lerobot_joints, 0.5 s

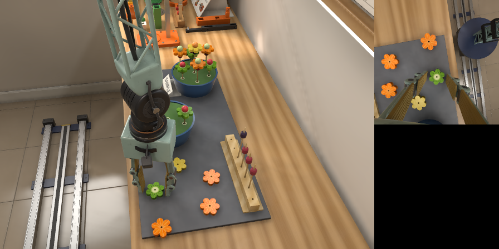R joints -21 41 134 0 5 -51, 540 200 840, 0 0 -100, -95 31 0, 66. Torso joints 153. Camera 534 -356 1648, 12 69 -71, 99 -17 1
{"j1.pos": -21.4, "j2.pos": 40.9, "j3.pos": 133.8, "j4.pos": 0.1, "j5.pos": 5.2, "j6.pos": -50.8, "grip.pos": 38, "t1.pos": 153.4}

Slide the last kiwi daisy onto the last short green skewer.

{"j1.pos": -21.4, "j2.pos": 41.3, "j3.pos": 133.8, "j4.pos": 0.0, "j5.pos": 4.9, "j6.pos": -50.7, "grip.pos": 26, "t1.pos": 153.4}
